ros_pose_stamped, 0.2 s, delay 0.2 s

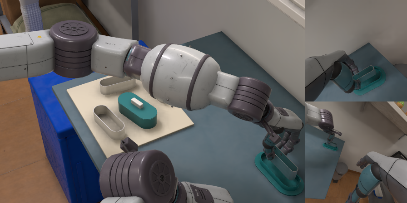R 718 -186 254, 0 0 -100, 100 0 0, 119, tips 21 -14 152, 30 130 154, 6 130 155. L 1022 128 65, 0 0 -100, -94 -33 0, 17, tips 22 -37 153, 30 -75 154, 5 -75 155. Base. Camera 544 -624 1025, 14 71 -69, 98 -19 0
right_pose: {position: {x: 0.7180, y: -0.1858, z: 0.2540}, orientation: {x: 0.707, y: 0.707, z: 0.000, w: 0.000}}
right_gripper: {position: 0.1190}
right_thumb: {thumb_x: 0.0213, thumb_y: -0.0136, thumb_z: 0.1519}
right_index: {index_x: 0.0300, index_y: 0.1296, index_z: 0.1536}
right_middle: {middle_x: 0.0057, middle_y: 0.1302, middle_z: 0.1545}
left_pose: {position: {x: 1.0219, y: 0.1277, z: 0.0652}, orientation: {x: 0.815, y: -0.579, z: 0.000, w: 0.001}}
left_gripper: {position: 0.0174}
left_thumb: {thumb_x: 0.0217, thumb_y: -0.0371, thumb_z: 0.1529}
left_index: {index_x: 0.0302, index_y: -0.0746, index_z: 0.1541}
left_middle: {middle_x: 0.0055, middle_y: -0.0751, middle_z: 0.1545}
base: {forward: 0.0000, left: 0.0000, turn_left: 0.000}

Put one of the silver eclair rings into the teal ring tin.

right_pose: {position: {x: 0.7181, y: -0.1860, z: 0.2538}, orientation: {x: 0.707, y: 0.707, z: 0.000, w: 0.000}}
left_pose: {position: {x: 1.0226, y: 0.1289, z: 0.0524}, orientation: {x: 0.813, y: -0.583, z: -0.004, w: 0.003}}
left_gripper: {position: 0.0027}
left_thumb: {thumb_x: 0.0226, thumb_y: -0.0485, thumb_z: 0.1495}
left_index: {index_x: 0.0300, index_y: -0.0672, index_z: 0.1516}
left_middle: {middle_x: 0.0060, middle_y: -0.0707, middle_z: 0.1529}
base: {forward: 0.0001, left: 0.0001, turn_left: 0.000}
